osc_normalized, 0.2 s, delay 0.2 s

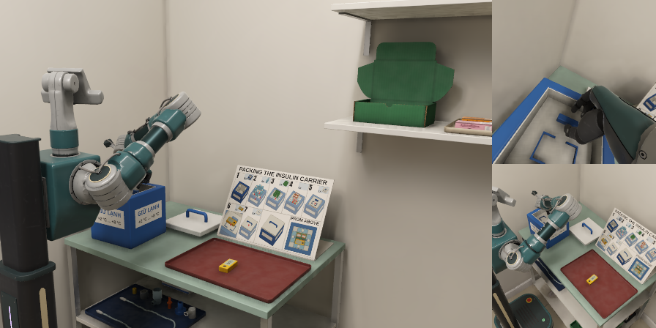R 476 178 194, 1 27 -96, 100 3 2, 16, tips 15 25 124, 15 68 126, 7 44 70, -10 41 63, -22 40 57. Base. Camera -716 -1089 677, 83 52 -22, 54 -84 2

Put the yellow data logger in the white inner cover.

[-0.031, -0.242, 0.041, -0.030, 0.010, -0.188, 0.69, 0.000, 0.000, 0.000, 0.000, 0.000, 0.000, 0.000, -0.001, 0.007, 0.000, 0.000, 0.006, -0.004, 0.000, 0.009, 0.000, 0.000, 0.000]
